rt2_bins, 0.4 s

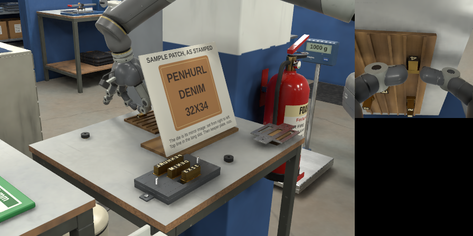R 678 -368 38, -17 -22 -96, 79 -62 0, 14, tips 0 -20 158, 30 125 157, 0 18 160, -30 125 157. Base. Camera 418 760 446, 11 -93 -35, -99 -12 1

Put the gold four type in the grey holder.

0 127 127 119 128 128 128 231 128 128 128 128 128 128 128 128 128 128 128 128 128 128 128
